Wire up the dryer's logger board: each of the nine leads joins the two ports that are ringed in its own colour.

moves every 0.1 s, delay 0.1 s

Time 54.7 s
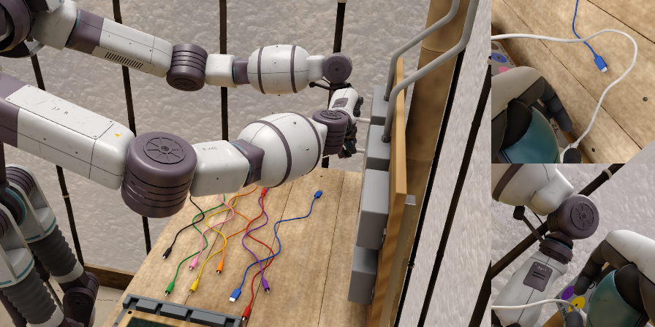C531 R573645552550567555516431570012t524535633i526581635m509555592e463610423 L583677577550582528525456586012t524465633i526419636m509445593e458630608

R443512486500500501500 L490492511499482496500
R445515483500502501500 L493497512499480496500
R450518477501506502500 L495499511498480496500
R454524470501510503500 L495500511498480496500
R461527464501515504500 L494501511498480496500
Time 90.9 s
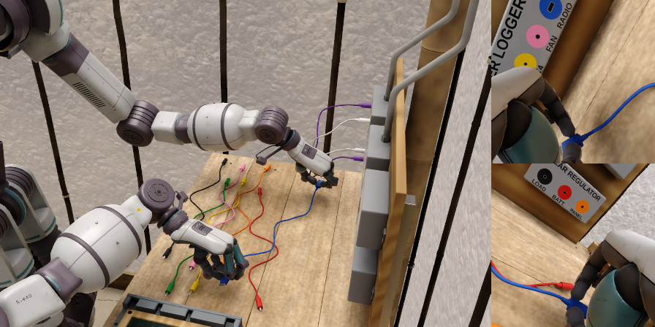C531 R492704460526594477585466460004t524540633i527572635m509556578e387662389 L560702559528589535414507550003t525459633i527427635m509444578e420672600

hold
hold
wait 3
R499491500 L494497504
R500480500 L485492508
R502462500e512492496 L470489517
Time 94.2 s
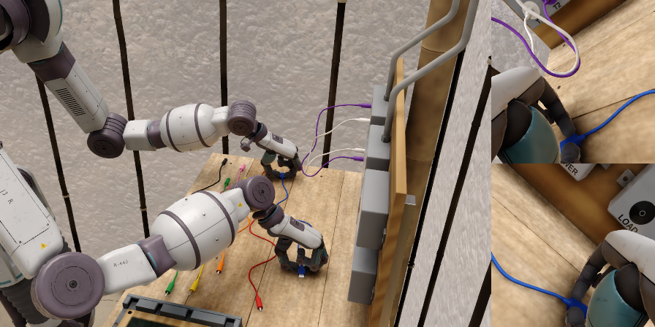C531 R539714478504599486598493483004t524540633i527572635m509556578e422661415 L534712585506599511400507495002t523458633i527427637m509444579e395684602

Rt501506497i501494497 Lt501493498i501507497
Rt500499500i499500500 L500504500500500500500t501500500i500500501
Ri499501500 Lt500501500i500499500
Rt500499500
Rt500499500i500501500 Lt500502501i500498500
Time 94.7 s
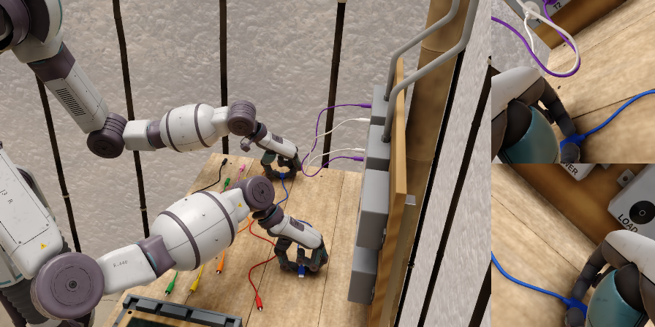C531 R539714478504599486598493483005t524539633i527573635m509556578e422661414 L534712585506599510400507495003t523459633i527426637m509444579e395684602

Rt500497500i499503500 Lt500503500i499497500
Rt500493501i498508500m500499503 Lt501507500i499492500m500501503
Rt500491502i498512500m500498508 Lt501511501i498489499m500502508
Rt501492501m500498509 Lt501506500i499489499m500502509
Rt501495500i500503500m500499509 Lt501502500m500501509
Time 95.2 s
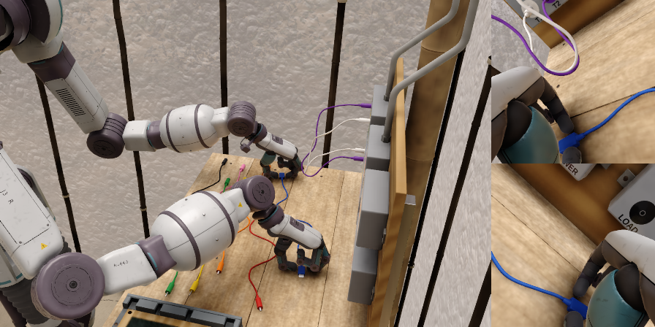C531 R539714478504599486598493483016t524532634i526583635m509554584e422661415 L534712585506599510400507495016t523467633i526417635m509445584e395684602

Ri500499500m500500507 Li500501500m500500506
Ri500498500 Li500504501m500500504
Rt501500500 Lt501499501
Rt500501500i500499500 Li500502500
R500498500 L500498500t501500501
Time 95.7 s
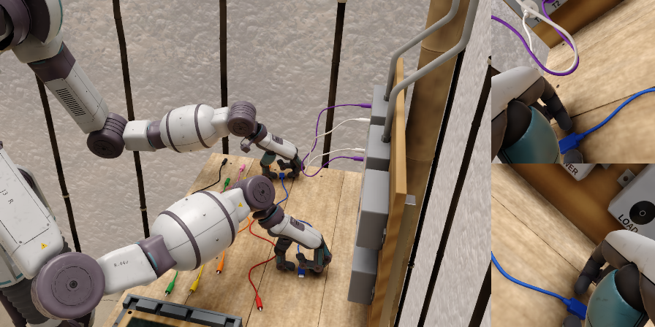C531 R539714478504599486598494483019t524530633i526583635m509554592e422661415 L534712585506599510400507495015t524468633i526417636m509446592e395684602

R500493499t500501500m500500501 L500494501t501500500i500502499
R500484494t500502500 L500484507t500495498i501506498m500500498
R498476487t500503500e500490485 L499476513t500499499i500499500m500500501
R497476484t500503500e499489483 L499476516i500498501
R497482486e499492486 L499482514t500501501
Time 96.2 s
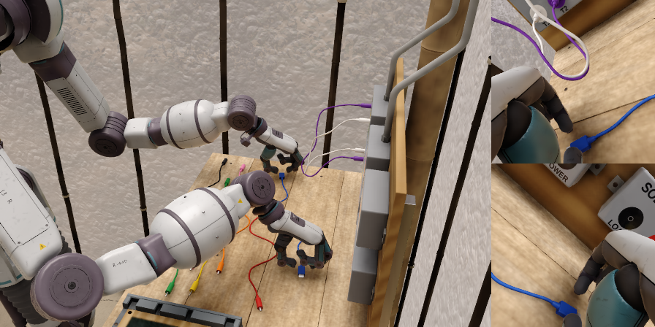C531 R538707475505599486598493483015t525532633i526582635m509554593e422658410 L534705588507599510400507495011t524465632i526420635m509446592e396682605

R498491493 L499491509
R500497497
hold
hold
hold
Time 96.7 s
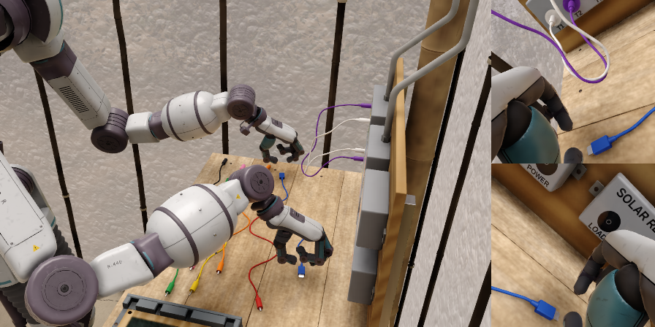C531 R538703472504599486598493483014t525534633i526582635m509554593e422657408 L534702591506599510400507495013t524465633i526418635m509446593e396682606

R500500500
L500500500
R501499500 L501499500
hold
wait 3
R500500500
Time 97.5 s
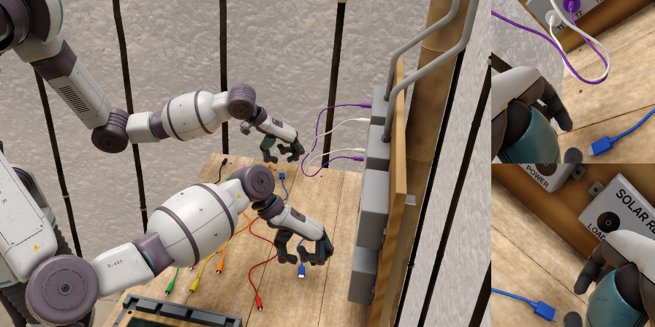C531 R538703472504599486598494483014t525534633i526582635m509554593e422657408 L534701591506599510400507495013t524465633i526418635m509446593e397682606

R498499498500499500500t499502500i500498500 L497498501t500499500i500501500
R492498492500496500500t500502499i501497499m500500499 L491495504t500496499i500504499m500500498
R482496483499493500500t500499500i500499500m500501500 L484492499501502500500t500499500i500501500m500499500
R470494471497488499500t500499500i500499500 L478491480503506500500
R462492464497484499500t501506499i501494498m500500498 L477490459505509500500i500499500
R458492459497482500500t500501501i500500501m499500500e461472440 L479491447506510500500
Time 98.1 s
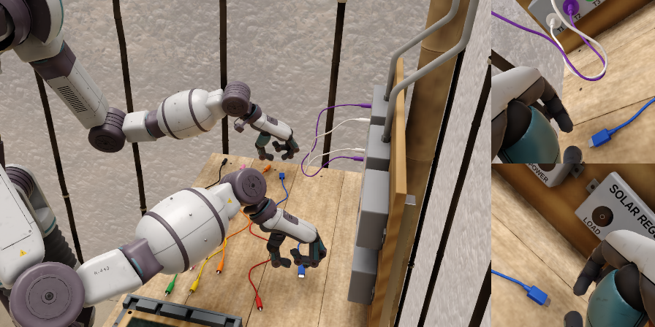C531 R530701464507598484600492495013t524534633i526580635m509555593e412653393 L527698587507599512400507500011t524464633i526419635m509445593e392683607

R459494460497483500500i500502501e461467443 L483495446505509500500
R463501464497484501500t499498501m500500501 L486504452504509501500
R471508474498488501500 L489511463503507501500
R484512485499493501500 L494514481502504500500
R494513495 L498513493
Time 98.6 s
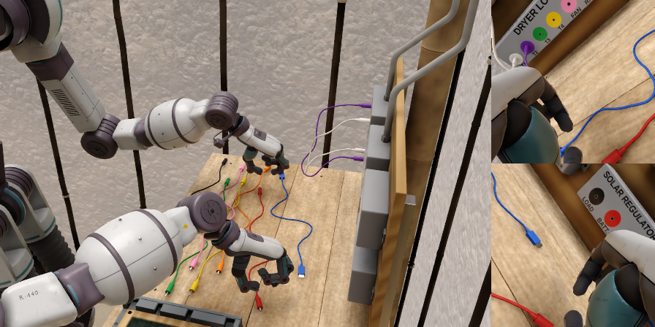C531 R512700448512598481597492521012t524536633i526581635m509554593e396641373 L519699565510598519401507515011t524464633i526419635m509445593e389686602

hold
R501503501
hold
hold
hold
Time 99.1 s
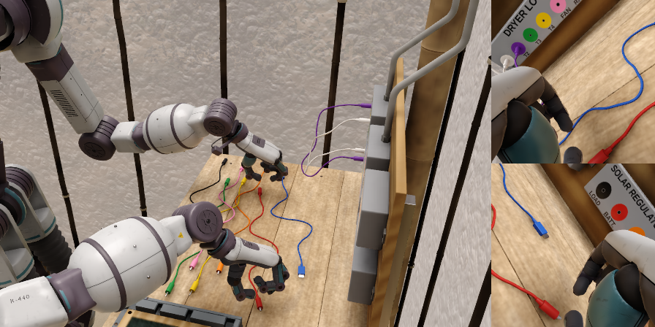C531 R512703447511598482597493522012t524536633i526581635m509554593e396641373 L519701564510598519401507516011t524464633i526419635m509445593e389686601

hold
R500506504500502500500 L497507499500497500500
R499512507500505500500 L493513496500495500500
R498519511500507500500 L490519493500493501500
R498519510499507500500 L490519493500492500500
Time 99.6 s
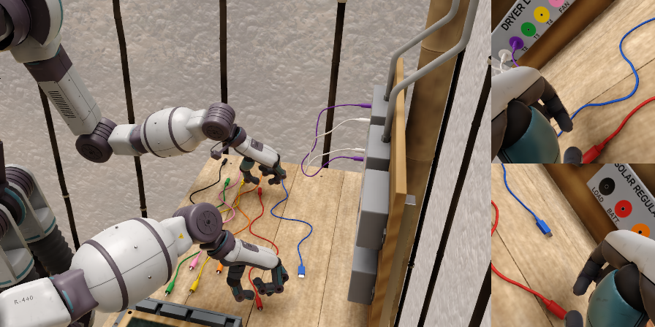C531 R511707449510598481598493516012t524536633i526581635m509554593e396645376 L517705563508598520401507510011t524464633i526419635m509445593e386688598

R499518509499505500500 L493519495501494500500
R499517504 L495518497501497500500
R500512501 L499512500
R500508500 L499509500
R500504501
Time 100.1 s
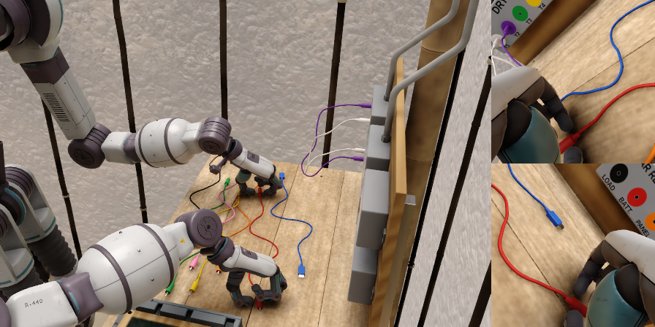C531 R511714451509597480599493512011t524536633i526581635m509554593e396650380 L515712562507598521400507504011t524464633i526419635m509445593e382689595

L500504500
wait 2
Rt501503501i500496500 Lt500497501i500503501
R500503500t501505501i500495500 Lt500496501i500504501
R500503500500500500500
R501503500i501495500 Li500505500
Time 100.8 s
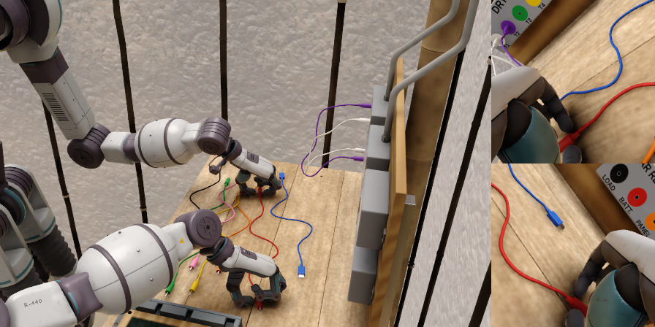C531 R511714452509598480599493512007t523539633i526578635m509554593e396650380 L515712562507598520400507504007t524461633i526421635m509445593e382689594

Ri501495500 Lt500498500i500505500
hold
Rt500502500i500496500 Lt500498500i500504500
Rt500503501i500496501 Lt500497501i500504501
Ri500496501 Li500504501
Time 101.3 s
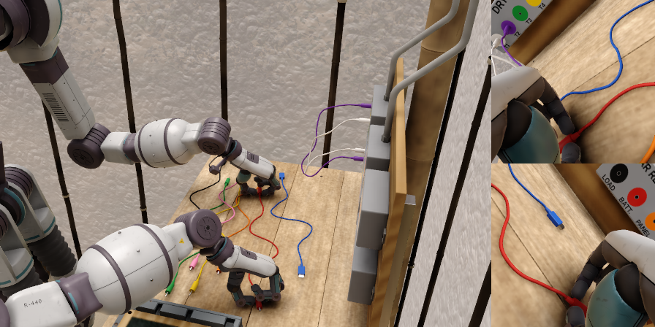C531 R511714452509598480599493512001t524542633i527572635m509554593e396650381 L515712562507598520400507504002t524459633i527426635m509445593e382689594

Rt501501500i500499500 Lt500497501i500504501
Rt502505497i501495497m500500497 Lt500499499i500502499
Rt502510495i502491495m500499496 Lt501494497i501507497m500501497
Rt502510495i502490495 Lt502489495i502511495m500501496
R500502500t501511495i502489495m500500496 Lt502488495i502512495
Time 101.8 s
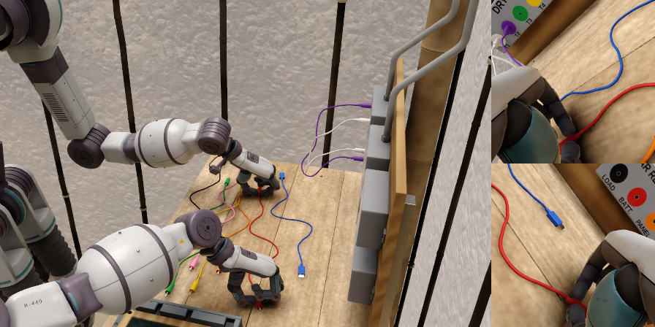C531 R511714452510598480599493512000t524544632i527571634m509554589e396650381 L515712562508598520400507504000t524456633i527429634m509446591e382689594

Rm500500496 Li502511495m500500496
Rm500500496 Lm500500496
Rm500500496 Lm500500496
L499503500m500500496
Rm500500496
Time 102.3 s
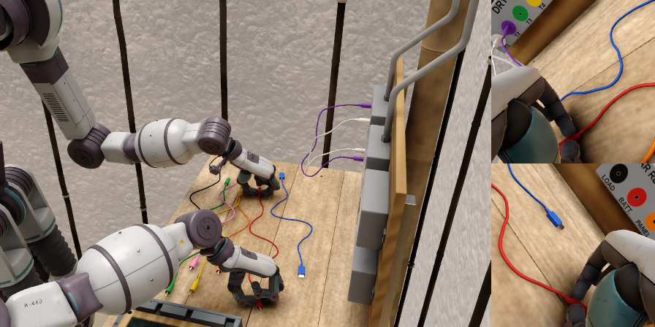C531 R511714452510598480599493512000t524544632i527570634m509554583e396650381 L515712562508598520400507504000t524456633i527429635m509446585e382689594

Lm500500496
R500501500496500500500 L500502500504500500500
R500500501488501499500m500501498 L500500500512499500500m500499497
R500499502481502498500e515507515 L500500499519499500500
R500499502479502497500 L500500499522499500500
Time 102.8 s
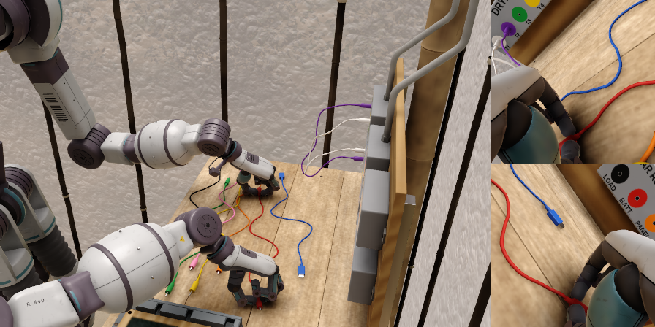C531 R511714451510595471599493512000t524544632i527570635m509555579e399652384 L515712562508595530400507503000t524456633i527429635m509445580e383689593

R500500502478501497500 L500500499522499500500
R499501502478501498500 L500501498522499499500
R499500502478502498500 L499501498521499499500i502511495m500499499
R499501501478502498500 L500501499521499500500t502490495i502510495e512498496
R500502502478502498500 L500502499521498500500t502489495i502511495
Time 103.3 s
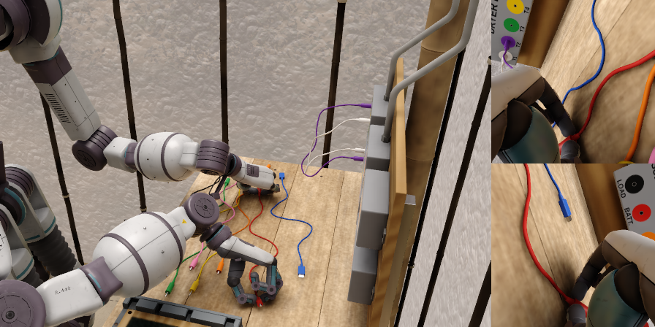C531 R511712451513578439599493512000t523544632i527570635m509555579e406657393 L515711563508578562400507504000t524456633i527429635m509444579e389688590

R500503502479501497500 L500502499522498500500t502488494i502512494
R500500501483501498500 L500500499517499500500
R499496500 L500496500510500500500
R500489499500500500500e504495497 L500489501500500500500
R500483499508500501500t503509497i502490495m500501499e499491488 L500483501492501500500t502489495i502510494
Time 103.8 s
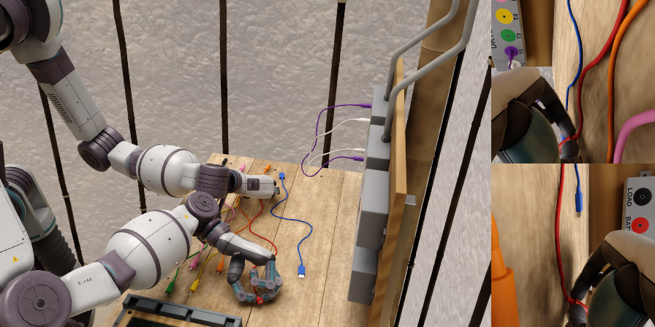C531 R511710450514559421599493512000t523544632i527570635m509555579e410659399 L515709563507559581400507504000t524456633i527429635m509444579e393688588

R500480498512499502500t502507497i501492495e496489484 L500479501487501500500t501493497i501507497m500500499
R499482499515499503500t502504499i501495497e493490483 L499481501485501501500t501495498i501506497
R499487499512499502500 L499486500488500501500t501493497i501507497
R500493499 L500494500493500500500t502492497i502508496
R500499500502500500500t501506497i501493496 L500500500498500500500t502491496i502509495m500500501
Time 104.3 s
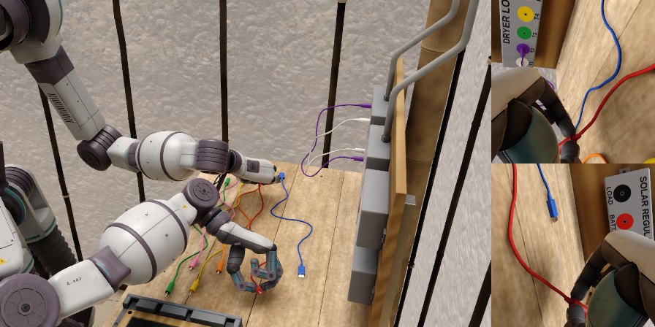C531 R511702450513574434599493512000t524543633i527570635m509556578e408655392 L515701563508574567400507504000t524456633i527429636m509444578e391688589

Rt501504498i501495497 L500501500t501494498i501506497
hold
R500499500 L500499499
R500493502 L499494497500501500500
R502485504501498501500 L499488493499503500500
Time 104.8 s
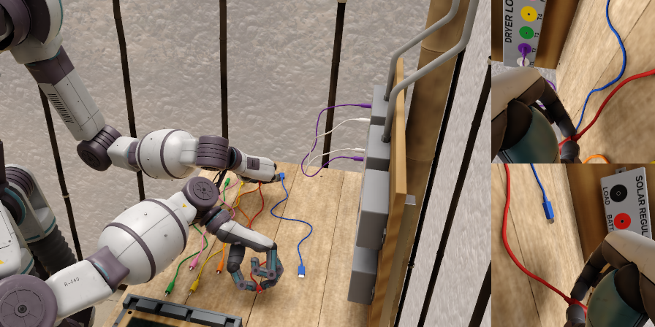C531 R511702450513574434599493512000t524543633i527570635m509556578e408655392 L515700563508574567400507504000t524456633i527429636m509444579e391688589

R508473505503493503500 L499485483496508500500e502498505
R514465504506487505500 L499486475494514501500
R518462502508484506500t500505498 L499489471492518501500
R518467501509483507500t500506498i501494497m500500501 L499493471492519501500t501493497i501507497
R518471500509483508500t500508497i501492496 L499497471492519501500t502492496i502508496
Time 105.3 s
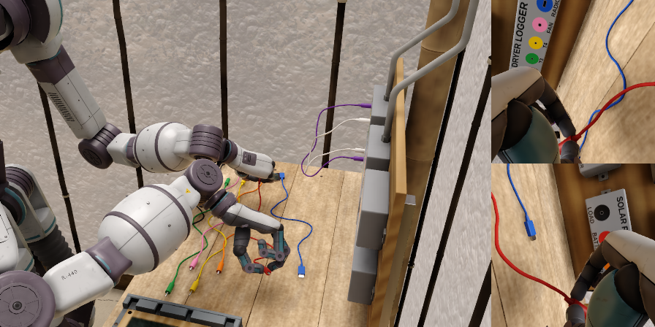C531 R517688453519580443596498529000t524543633i527570635m509556578e411645385 L515694552520579558403507523000t524456633i527429636m509444579e391687593

R519472500509482508500t501509496e507470479 L500497472491519500500t502490495i502509495
R519472500510482507500t502510496i502490495 L500499473491519500500t502489495i502510494
R518473500510482506500t502511495i502489493 L500500474491519501500t502488494i502511493
R517473500510482506500 L501499474491519501500i502512493
R517474500509481506500t502512495i503488493 L502499473491519501500
